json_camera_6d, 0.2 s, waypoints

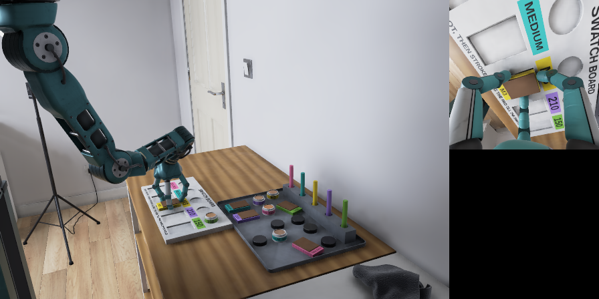R -183 177 1320, 7 94 32, 88 10 -47, 53, tips 0 -35 152, 29 17 152, -31 18 152. Base. Camera 618, -6 -94 -32
{"arm": {"position": [-0.183, 0.177, 1.320], "rotation": [0.478, -0.313, 0.821, 0.876, 0.100, -0.472], "gripper": 0.053, "thumb": [0.000, -0.035, 0.152], "index": [0.029, 0.017, 0.152], "middle": [-0.031, 0.018, 0.152]}, "base": [0.000, 0.000, 0.000]}

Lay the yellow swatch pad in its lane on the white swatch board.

{"arm": {"position": [-0.180, 0.166, 1.314], "rotation": [0.501, -0.309, 0.808, 0.863, 0.108, -0.494], "gripper": 0.058, "thumb": [0.000, -0.039, 0.152], "index": [0.033, 0.019, 0.152], "middle": [-0.034, 0.020, 0.152]}, "base": [0.000, 0.000, 0.000]}
